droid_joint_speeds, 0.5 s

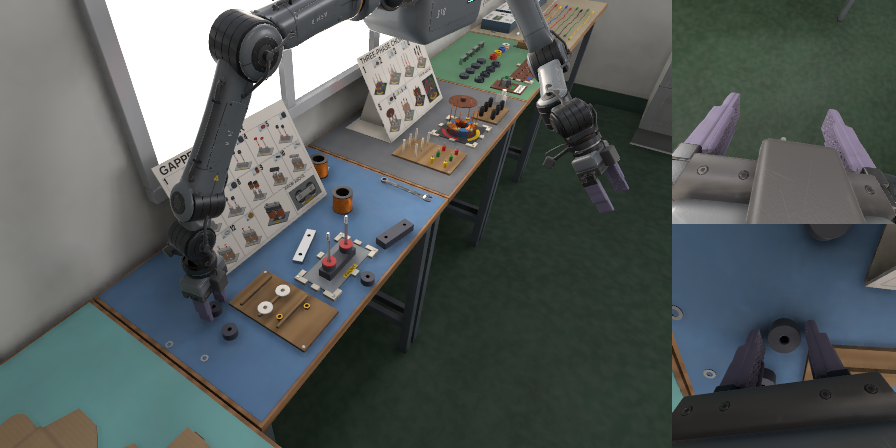R joints 3 88 -96 64 4 24 69, 25 -761 21, 0 0 -100, -39 92 0, 46. L joints 34 15 -68 94 19 -75 51, 563 0 175, 71 0 -71, 0 -100 0, 94. Torso joints 545. Base. Camera 647 -1016 799, -52 54 -66, 73 68 -1

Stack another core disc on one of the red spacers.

[0.00, 0.06, 0.01, 0.06, -0.01, 0.00, -0.01, 0.71, 0.00, 0.00, 0.00, 0.00, 0.00, 0.00, 0.00, 0.00, 0.000, 0.000, 0.000, 0.000]
